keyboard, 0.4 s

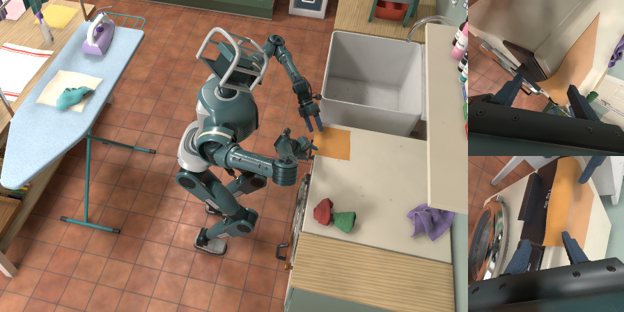R 347 1605 1267, 66 68 31, 62 -73 29, 56. L 390 1611 1414, 36 68 -63, 34 -73 -60, 80. Base. Camera 2458, 0 79 61, 100 0 0

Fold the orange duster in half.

R> d15 w3 q1 L> d8 f1 s14
